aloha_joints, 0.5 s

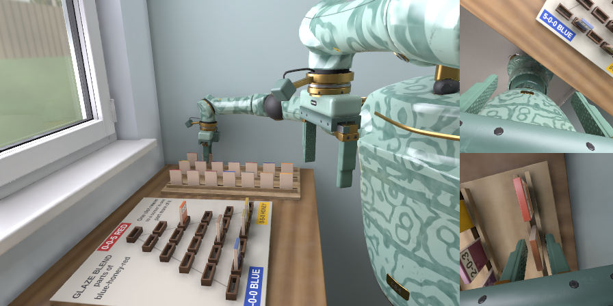R joints 103 82 -98 38 -112 96 -46, 377 -776 53, 8 -4 -100, -45 -89 0, 28. L joints 140 11 -86 109 -87 107 -120, 328 -15 275, 0 0 -100, -7 -100 0, 110. Torso joints 228. Base. Camera 611 428 466, -25 -92 -31, -96 28 -4
[2.437, 0.197, -1.497, 1.907, -1.511, 1.872, -2.088, 1.00, 1.796, 1.429, -1.703, 0.666, -1.951, 1.678, -0.808, 0.26, 0.228, 0.000, 0.000, 0.000]

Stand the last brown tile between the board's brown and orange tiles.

[2.437, 0.197, -1.498, 1.907, -1.511, 1.872, -2.088, 1.00, 1.787, 1.427, -1.703, 0.663, -1.941, 1.670, -0.807, 0.00, 0.229, 0.000, 0.000, 0.000]
